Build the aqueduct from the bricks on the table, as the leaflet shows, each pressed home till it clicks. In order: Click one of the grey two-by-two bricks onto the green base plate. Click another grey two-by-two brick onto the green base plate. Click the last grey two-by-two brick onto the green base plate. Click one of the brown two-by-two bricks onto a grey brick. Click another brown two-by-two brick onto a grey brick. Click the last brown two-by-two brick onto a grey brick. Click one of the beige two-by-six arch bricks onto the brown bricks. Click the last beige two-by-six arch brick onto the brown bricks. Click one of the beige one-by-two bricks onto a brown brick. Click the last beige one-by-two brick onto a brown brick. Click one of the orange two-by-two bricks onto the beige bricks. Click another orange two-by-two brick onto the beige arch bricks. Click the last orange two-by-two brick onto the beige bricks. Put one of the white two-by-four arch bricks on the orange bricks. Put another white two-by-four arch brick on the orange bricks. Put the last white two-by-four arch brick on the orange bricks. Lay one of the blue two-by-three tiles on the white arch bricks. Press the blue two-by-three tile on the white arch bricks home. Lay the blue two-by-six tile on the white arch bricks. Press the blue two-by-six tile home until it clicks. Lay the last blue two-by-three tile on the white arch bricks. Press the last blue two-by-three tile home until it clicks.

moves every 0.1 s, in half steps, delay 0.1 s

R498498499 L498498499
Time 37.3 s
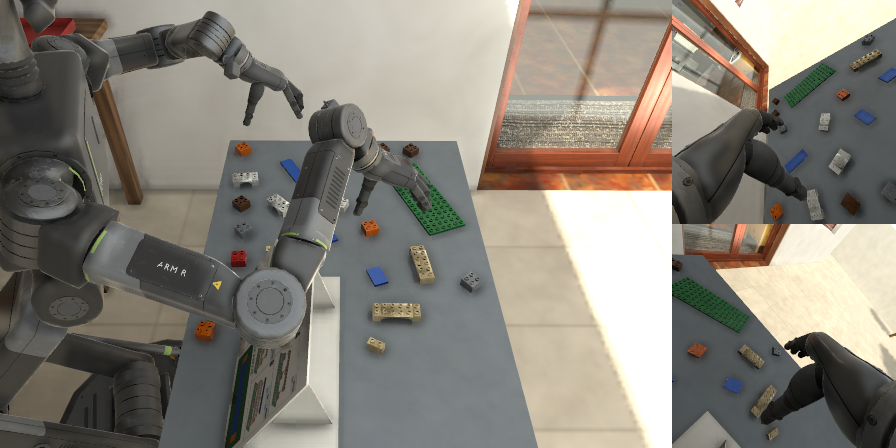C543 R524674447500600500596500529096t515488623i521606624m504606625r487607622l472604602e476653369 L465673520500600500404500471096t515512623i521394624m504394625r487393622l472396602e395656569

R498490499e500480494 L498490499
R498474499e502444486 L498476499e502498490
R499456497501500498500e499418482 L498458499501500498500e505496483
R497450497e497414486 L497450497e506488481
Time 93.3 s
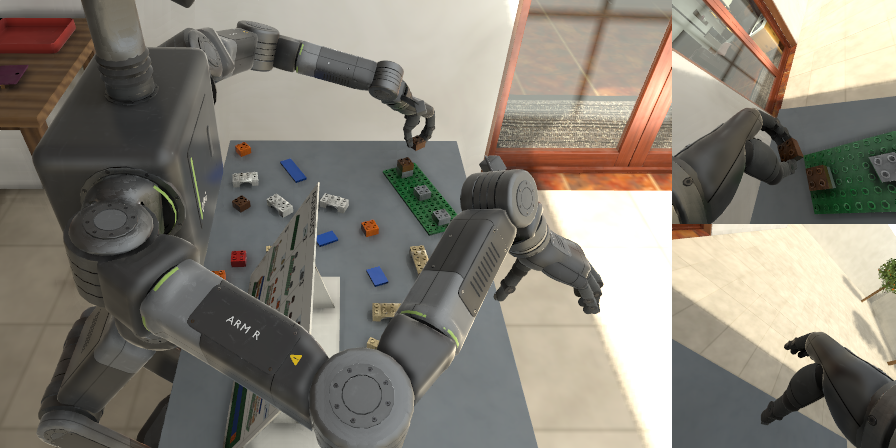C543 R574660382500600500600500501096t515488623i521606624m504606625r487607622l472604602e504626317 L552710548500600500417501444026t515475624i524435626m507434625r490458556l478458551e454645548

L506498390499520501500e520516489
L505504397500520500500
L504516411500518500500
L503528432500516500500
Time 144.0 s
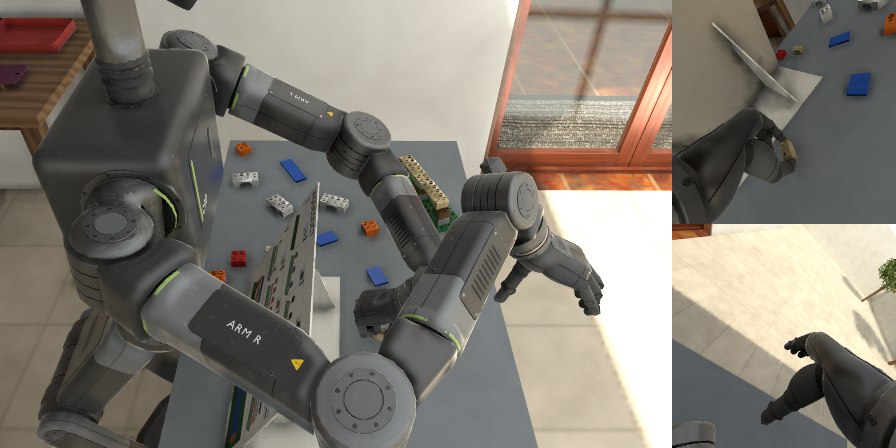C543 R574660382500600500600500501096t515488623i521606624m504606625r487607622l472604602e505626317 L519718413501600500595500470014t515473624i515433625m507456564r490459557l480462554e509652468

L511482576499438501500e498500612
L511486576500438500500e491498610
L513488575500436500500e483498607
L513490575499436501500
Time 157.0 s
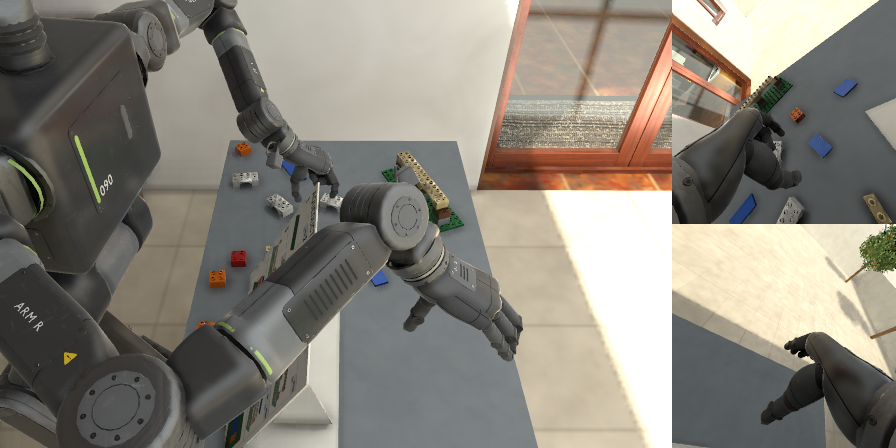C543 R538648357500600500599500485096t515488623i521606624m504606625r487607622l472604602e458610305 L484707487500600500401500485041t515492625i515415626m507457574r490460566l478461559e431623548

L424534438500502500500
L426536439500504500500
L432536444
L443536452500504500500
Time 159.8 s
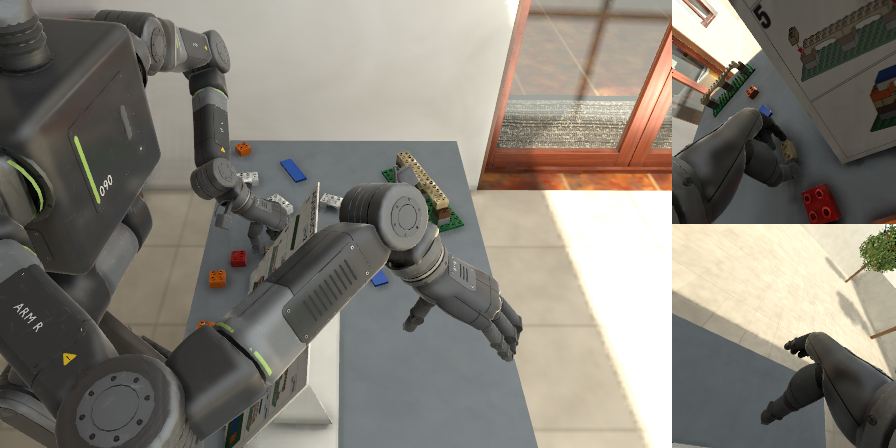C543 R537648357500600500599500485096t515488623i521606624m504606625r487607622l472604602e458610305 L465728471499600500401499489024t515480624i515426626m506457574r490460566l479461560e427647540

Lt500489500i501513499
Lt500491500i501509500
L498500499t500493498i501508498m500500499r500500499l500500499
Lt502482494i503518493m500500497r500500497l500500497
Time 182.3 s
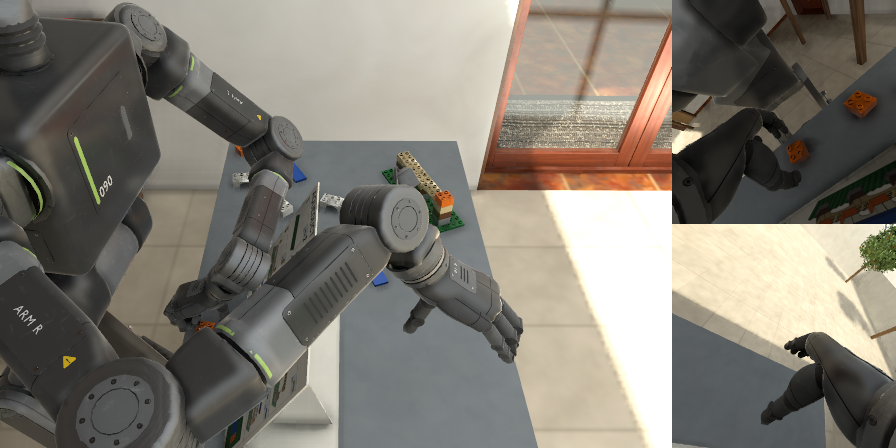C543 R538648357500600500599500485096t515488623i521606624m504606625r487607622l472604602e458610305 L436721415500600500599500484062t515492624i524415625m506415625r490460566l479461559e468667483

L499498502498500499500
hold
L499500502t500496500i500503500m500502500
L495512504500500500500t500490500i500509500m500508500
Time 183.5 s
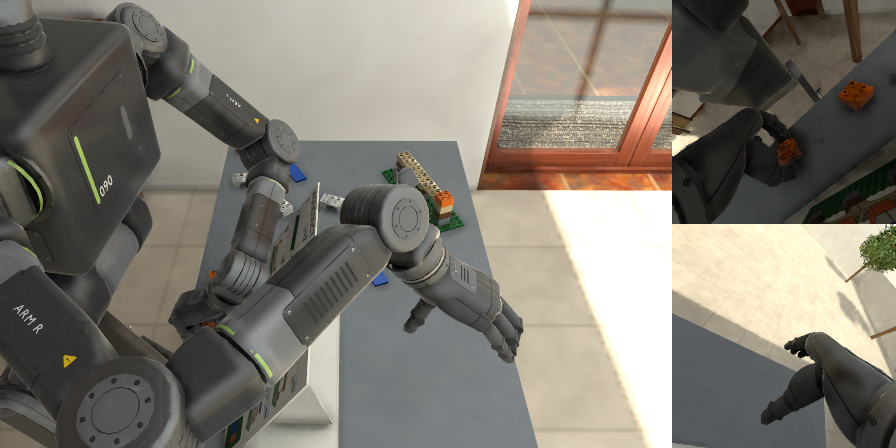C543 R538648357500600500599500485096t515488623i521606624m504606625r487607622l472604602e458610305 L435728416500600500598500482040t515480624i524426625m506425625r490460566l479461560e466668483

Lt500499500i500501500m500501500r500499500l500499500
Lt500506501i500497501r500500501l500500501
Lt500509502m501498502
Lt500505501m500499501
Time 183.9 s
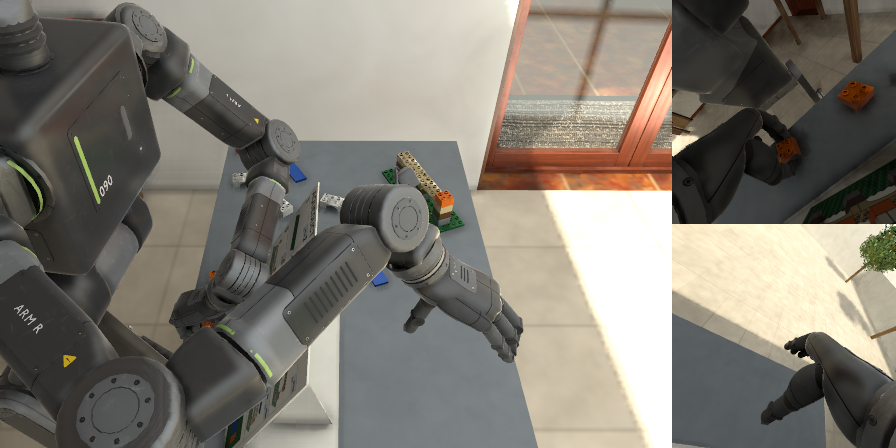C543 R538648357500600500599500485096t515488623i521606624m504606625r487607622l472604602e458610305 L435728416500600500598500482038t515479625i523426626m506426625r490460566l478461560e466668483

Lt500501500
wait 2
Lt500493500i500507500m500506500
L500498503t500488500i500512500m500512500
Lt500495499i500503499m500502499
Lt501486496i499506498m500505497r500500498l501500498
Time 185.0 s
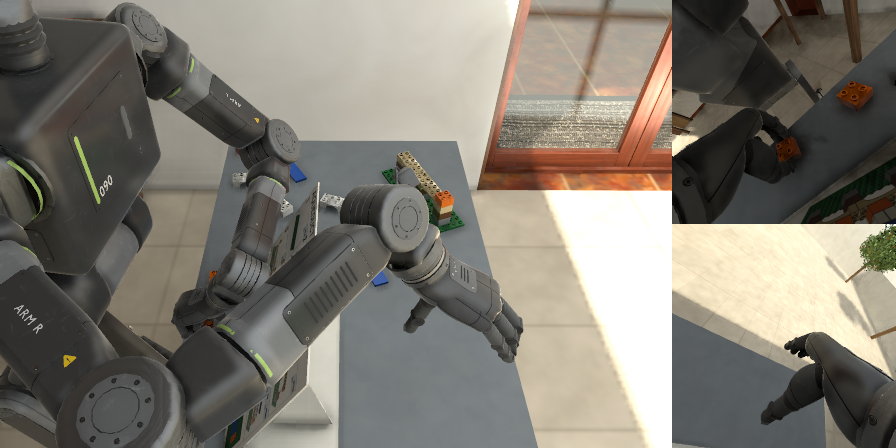C543 R538648357500600500599500485096t515488623i521606624m504606625r487607622l472604602e458610305 L435727416500600500598500482026t515472624i524432625m507431625r490460564l479461558e466668483

L496500502r500500497
L498500503t503471489r500500497l500500498
Lr500499497l500500498
hold
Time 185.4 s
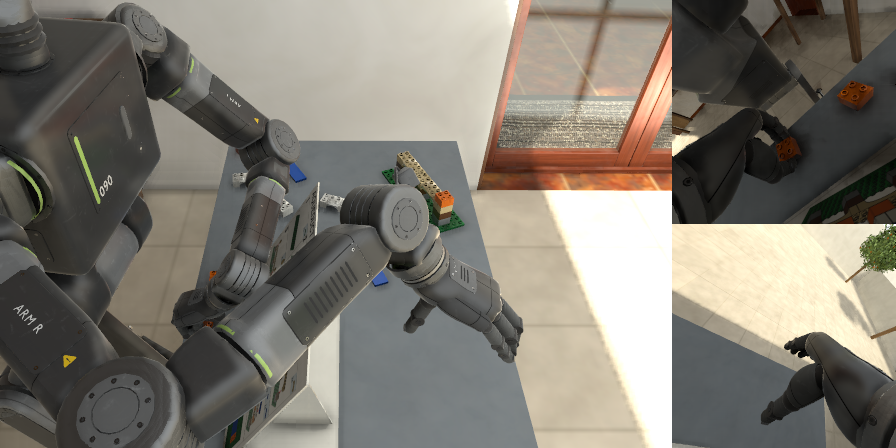C543 R538648357500600500599500485096t515488623i521606624m504606625r487607622l472604602e458610305 L435728416500600500598500482026t515473624i523432625m506432625r490460560l479461554e466668483

Lr500499498l500499498
L499484502
L499454502500498500500
L503424507500484500500r499499499l500499499
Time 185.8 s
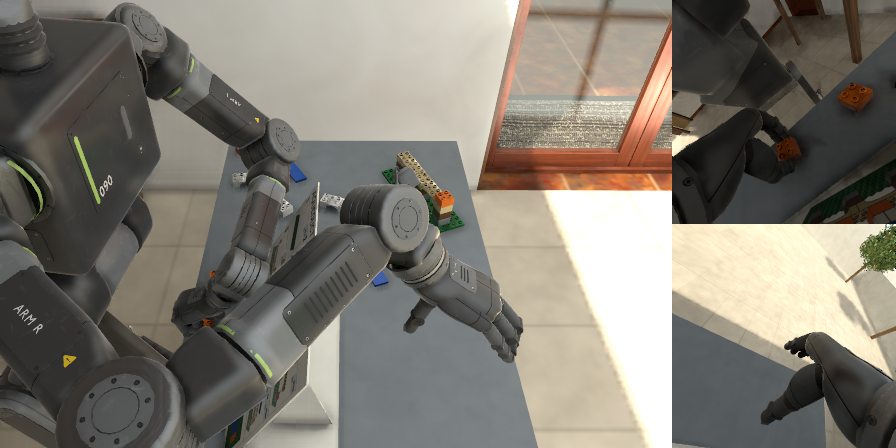C543 R538648357500600500599500485096t515488623i521606624m504606625r487607622l472604602e458610305 L435726416500600500598500482026t515473624i523432625m506432625r490459557l479460552e466668483

L507404517500460500500
L516402536500444500500
L527408554500436500500r500498499l500499499
L539424570500436500500
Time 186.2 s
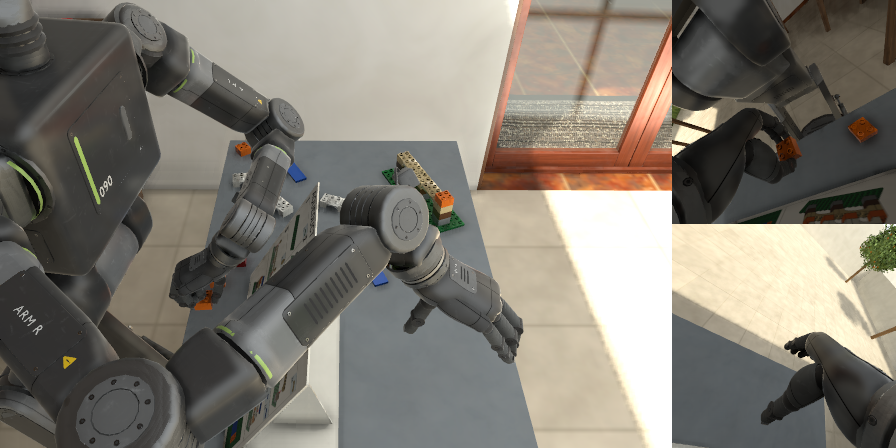C543 R538648357500600500599500485096t515488623i521606624m504606625r487607622l472604602e458610305 L438706421500600500599500512026t515473624i523432625m506432625r490458557l478459551e468663494

L549438579500436500500
L555450584500436500500
L558458586502436501500
L563464587502436501500
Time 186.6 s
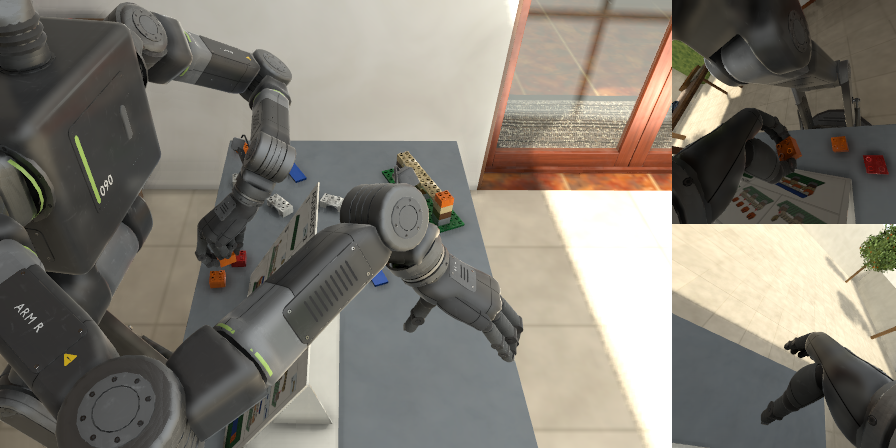C543 R538648357500600500599500485096t515488623i521606624m504606625r487607622l472604602e458610305 L448694438500600500583500556026t515473624i523432625m506432625r490457556l478458551e461651521

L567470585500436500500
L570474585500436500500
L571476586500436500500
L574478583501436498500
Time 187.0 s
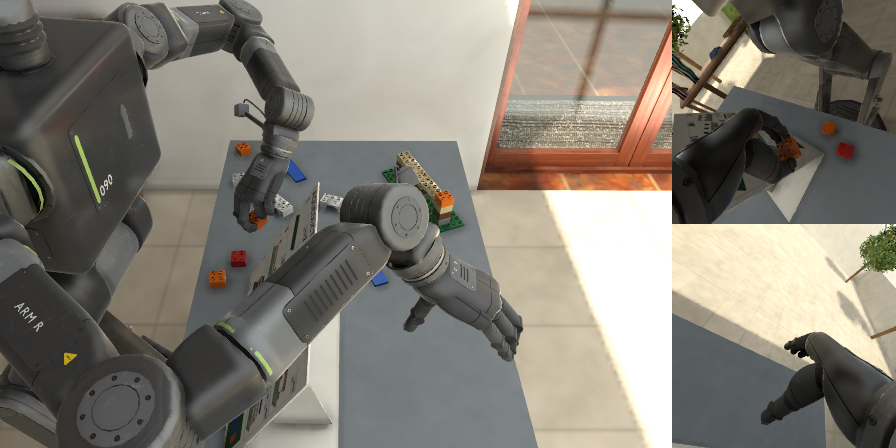C543 R538648357500600500599500485096t515488623i521606624m504606625r487607622l472604602e458610305 L463688456499600500549500587026t515473624i523432625m506432625r490457556l478458551e445631542

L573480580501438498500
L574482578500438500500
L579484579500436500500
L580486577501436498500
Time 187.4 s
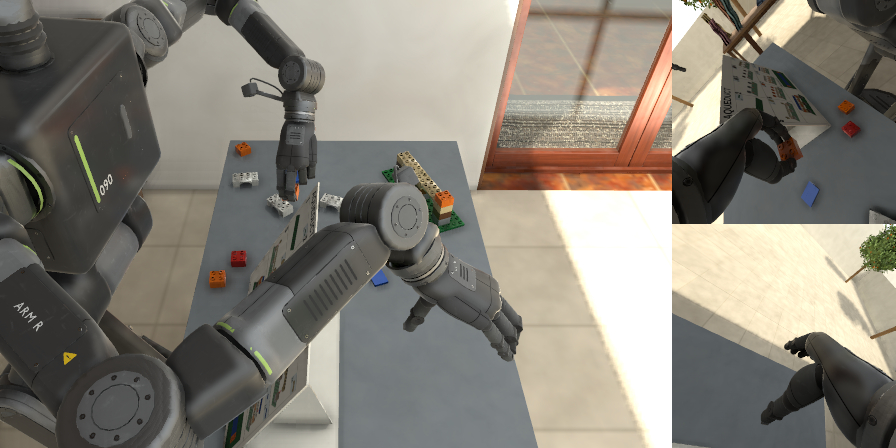C543 R537648357500600500599500485096t515488623i521606624m504606625r487607622l472604602e458610305 L478684473499600500504500600026t515473624i523432625m506432625r490457556l478458551e433612549

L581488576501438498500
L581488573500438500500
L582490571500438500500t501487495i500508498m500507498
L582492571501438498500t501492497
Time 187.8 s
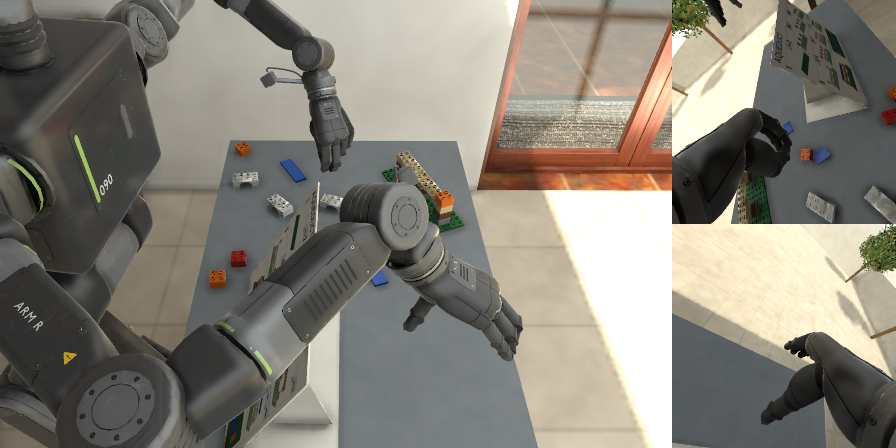C543 R538648357500600500599500485096t515488623i521606624m504606625r487607622l472604602e458610305 L498682492499600499454500589000t517451617i522443622m506445620r490457556l478458551e428603551

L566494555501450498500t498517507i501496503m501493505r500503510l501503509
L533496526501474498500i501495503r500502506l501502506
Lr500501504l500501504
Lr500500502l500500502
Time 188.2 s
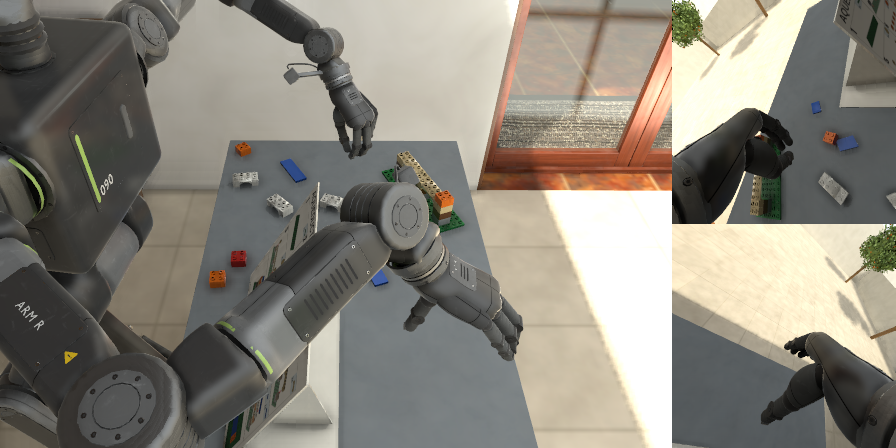C543 R538648358500600500599500485096t515488623i521606624m504606625r487607622l472604602e458610305 L507681500499600499434500575012t515466624i524439626m507439625r490459562l478460557e429604551

L497498498500500500500t500502501
L499508492498512503500t500507501i500494500m500494500r500500502
L498522479495530506500t500512500i500489500m500488500r500500502l501500501
L497540466494542508500t500516500i500484500m500484500
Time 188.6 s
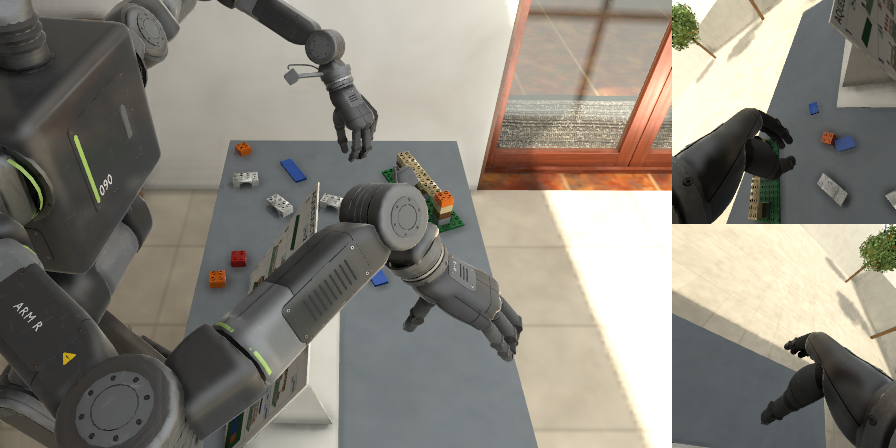C543 R537648357500600500599500485096t515488623i521606624m504606625r487607622l472604602e458610305 L507683499498600498439500579021t515471625i524435626m507435625r490459565l478461559e429605550

L496558460496546509500t500512500
L496570458497544508500t500507500
L496574455497544508500
L494576456497544510500
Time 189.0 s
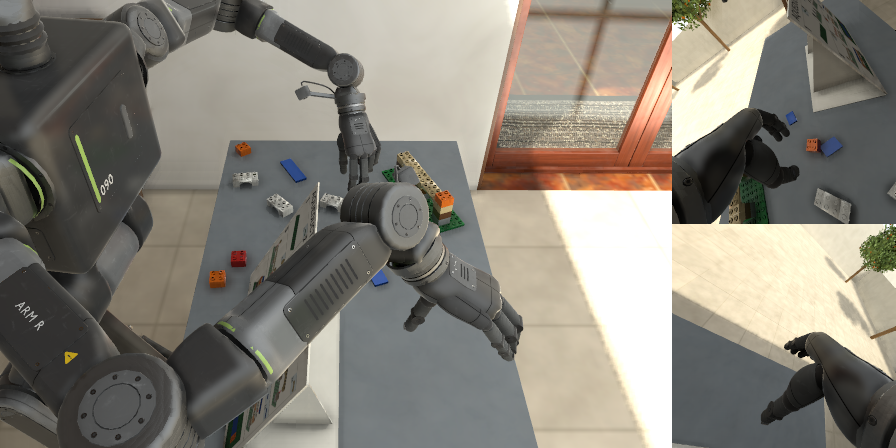C543 R538648358500600500599500485096t515488623i521606624m504606625r487607622l472604602e458610305 L507696491491600496468501595049t515485625i524421626m507421625r490459566l479461559e438621547

L494576456499544512500
L496568460500544510500
L496558468501544508500
L496548478501536508500
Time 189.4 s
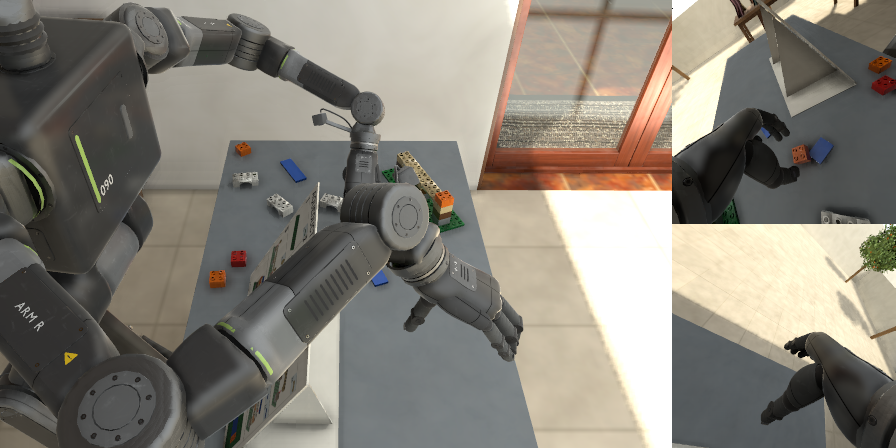C543 R538648357500600500599500485096t515488623i521606624m504606625r487607622l472604602e458610305 L506711482482598499500501600049t515485625i524421626m507421625r490459566l479461559e450638537

L498536489501524506500
L498522496502514504500
L497506498502506501500
L498498499
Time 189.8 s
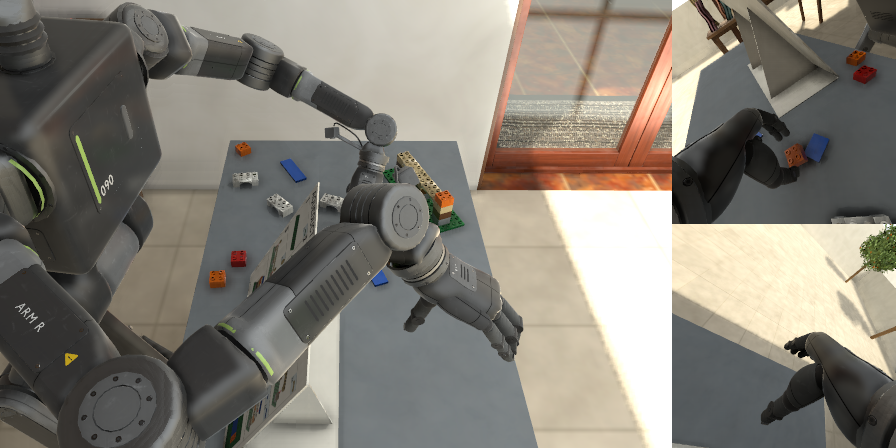C543 R538648357500600500599500485096t515488623i521606624m504606625r487607622l472604602e458610305 L505719480478598503517500599049t515485625i524421626m507421625r490459566l479461559e457645528

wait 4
L500498497
hold
hold
L497508498
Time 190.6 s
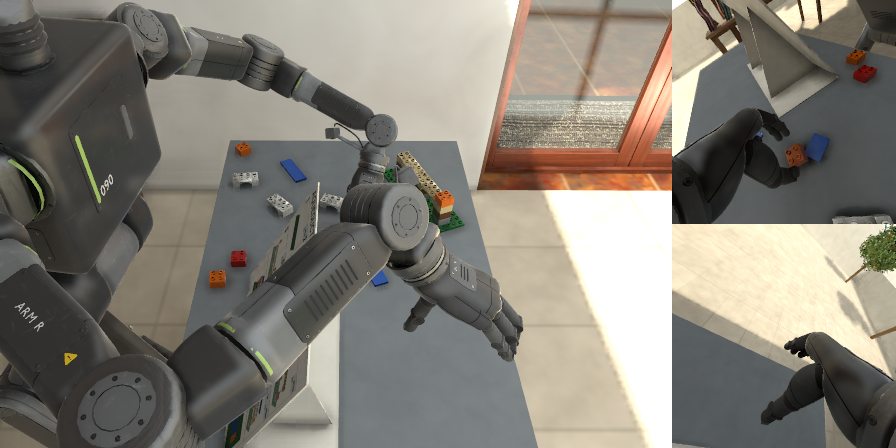C543 R538648357500600500599500485096t515488623i521606624m504606625r487607622l472604602e458610305 L506719480479598503516500599049t515485625i524421626m507421625r490459566l479461559e457645528

L494518498
L494524498
L496522499
L496522499
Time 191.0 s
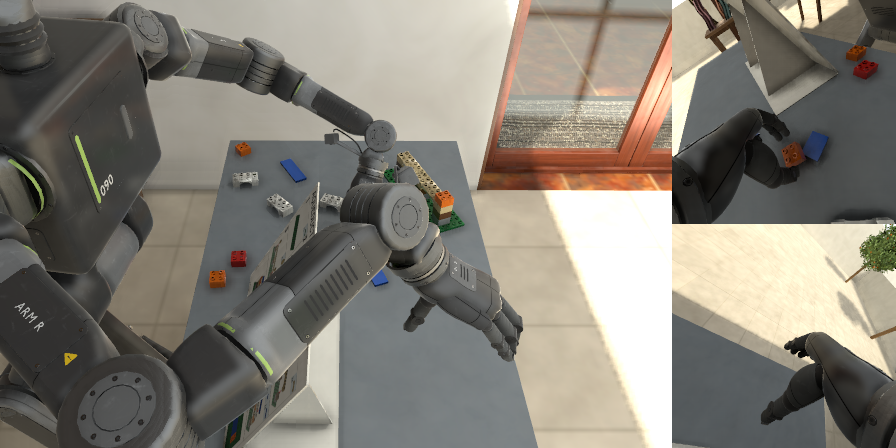C543 R538648357500600500599500485096t515488623i521606624m504606625r487607622l472604602e458610305 L505723480479598503516500599049t515485625i524421626m507421625r490459566l479461559e457647527

L494520501e504504495
L496512499
hold
hold
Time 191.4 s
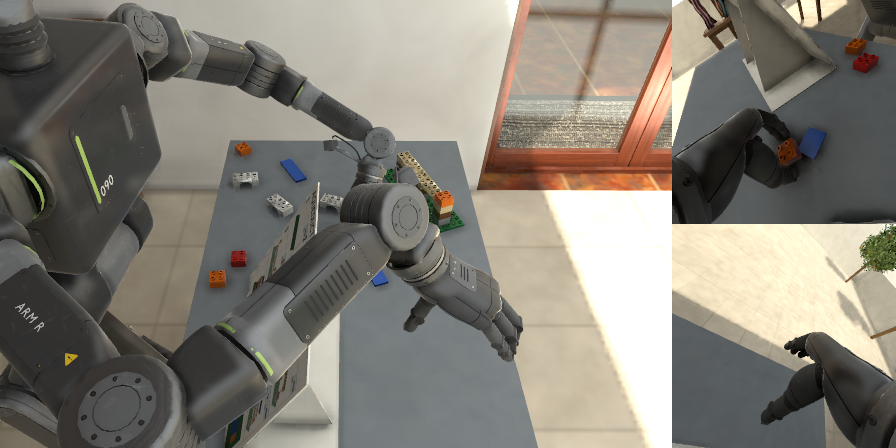C543 R538648357500600500599500485096t515488623i521606624m504606625r487607622l472604602e458610305 L505726480479598503516500599049t515485625i524421626m507421625r490459566l479461559e457648526

hold
L498498499t500495500i500505500m500505500
Lt501491499i499505499m500504499r500500499
Lt500498500i500502500m500502500r500501500
Lt500496500i500503500m500502500
Lt501488498i499508499m499507499r500500498l500500498
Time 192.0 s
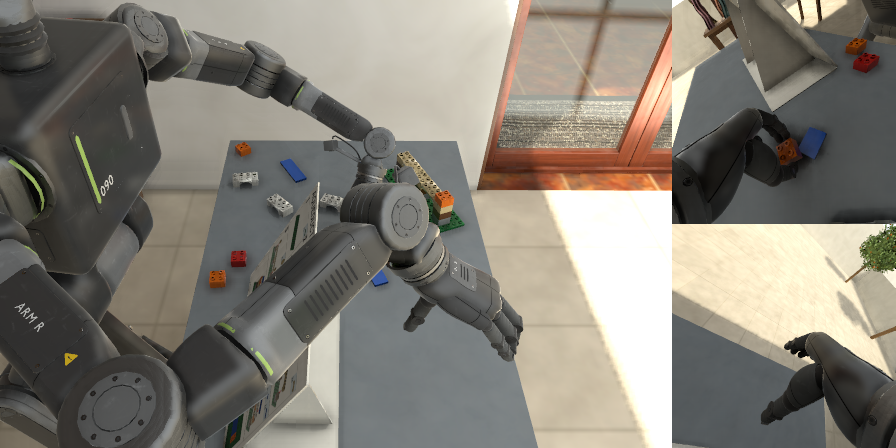C543 R538648357500600500599500485096t515488623i521606624m504606625r487607622l472604602e458610305 L505727480479598503516500599040t515480624i524425625m507425625r490460566l479461559e457648526

Lt500498500i500502500m500501500r500499500l500501500
Lt500501500i500502500m500501500r500500501l500500501
Lt500499500m500501500
Lt501485496i499508498m500508498r500500498l500499499
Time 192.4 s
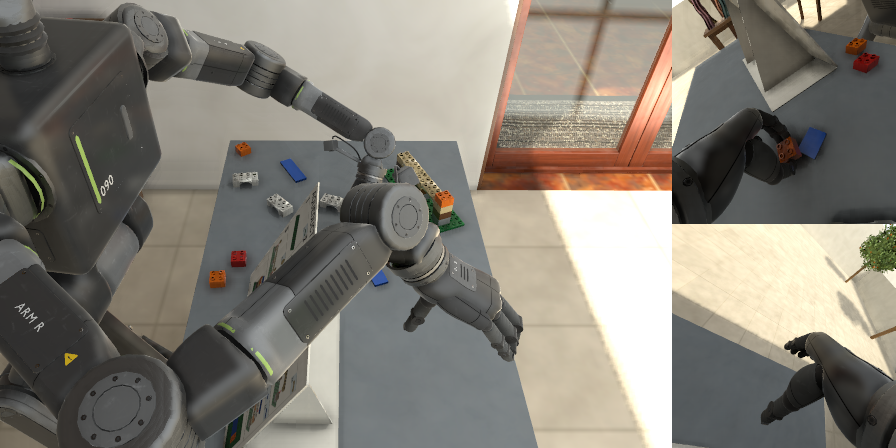C543 R538648357500600500599500485096t515488623i521606624m504606625r487607622l472604602e458610305 L505727480479598503516500599033t515476624i523429625m506428625r490460565l479461559e457648526

Lt502474492i499513497m500513496r500500497l500500497
Lt502472490i499515496m499513495r500500497l501500497
Lm499514496r500500497l501499498
Li498515496r500500497l501499498
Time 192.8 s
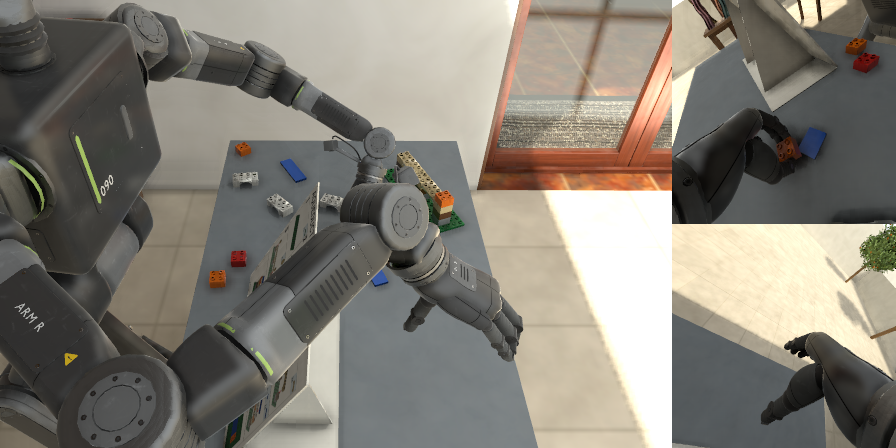C543 R538648357500600500599500485096t515488623i521606624m504606625r487607622l472604602e458610305 L505727480479598503516500599026t515472623i524431625m506431624r490460563l479461557e457648526

Lt503473490m500514495r500500497l500500498
Lr500500497l500500498
hold
Lr500499497l500499498
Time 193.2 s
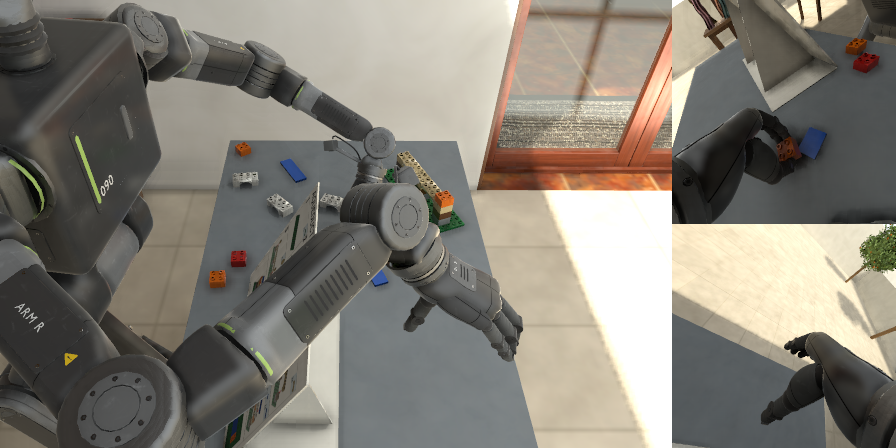C543 R538648357500600500599500485096t515488623i521606624m504606625r487607622l472604602e458610305 L505727480479598503516500599026t515472623i524432625m507431625r490460560l479460554e457648526

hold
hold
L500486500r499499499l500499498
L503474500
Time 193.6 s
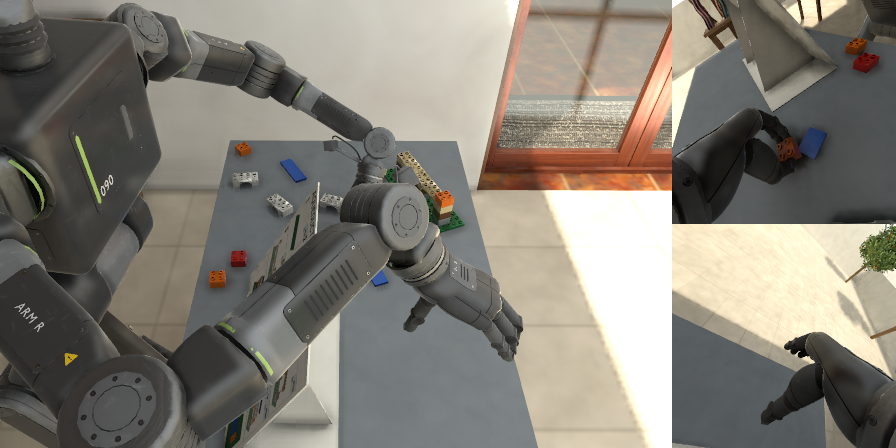C543 R538648357500600500599500485096t515488623i521606624m504606625r487607622l472604602e458610305 L505726480479598503516500599026t515472623i524432625m507431625r490459557l478459552e457648526

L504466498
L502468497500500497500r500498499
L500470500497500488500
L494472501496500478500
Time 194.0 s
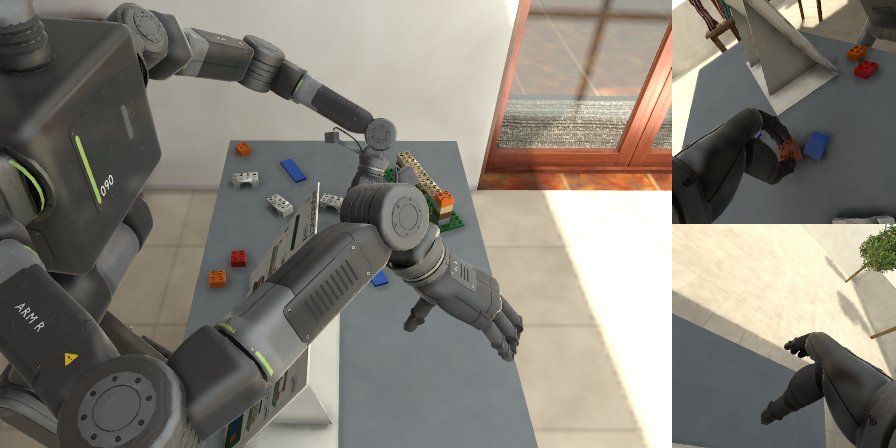C543 R538648357500600500599500485096t515488623i521606624m504606625r487607622l472604602e458610305 L506720480482598503516500599005t516459620i523440623m506439622r490457556l478458551e456645529

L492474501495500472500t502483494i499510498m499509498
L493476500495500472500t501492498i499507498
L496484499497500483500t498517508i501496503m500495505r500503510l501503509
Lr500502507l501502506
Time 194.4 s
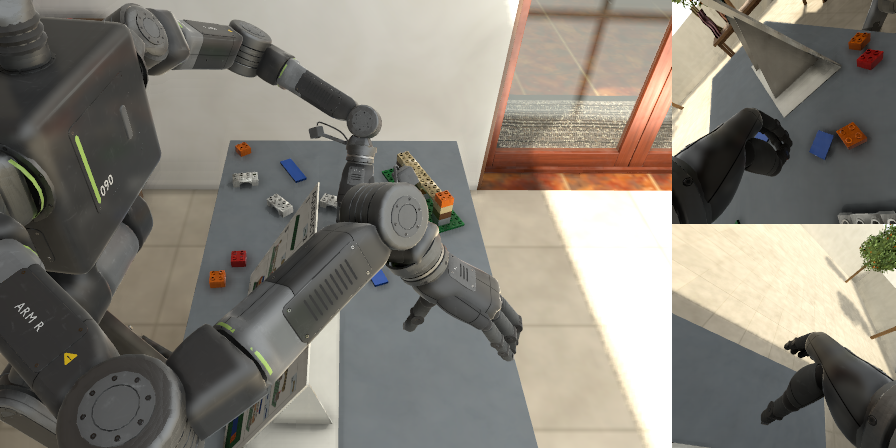C543 R537648357500600500599500485096t515488623i521606624m504606625r487607622l472604602e458610305 L505715480500600500516500599000t516452619i522442624m506444622r490458558l478459553e449640536

hold
L493496500t500509501i501496500m501495501r500500502l500500502
L474488506t500510500i500491500m500491500r500501503
L449486515500502500500t500514500i500487500m500486500
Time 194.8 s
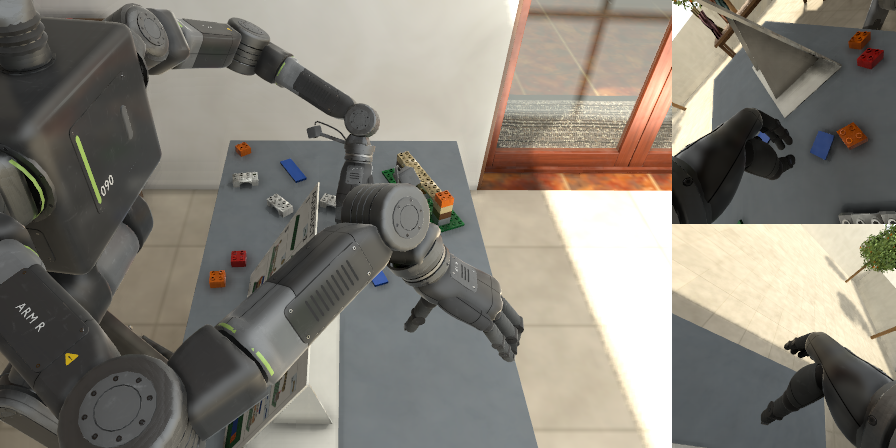C543 R538649357500600500599500485096t515488623i521606624m504606625r487607622l472604602e458610305 L505715480500600500516500599016t515469624i524437625m506437625r490459564l479461558e449640536

L425494522t500517500i500484500m500484500l500500501
L412506526500502500500t500517500i500484500m500484500
L415516525
L432522520500502500500
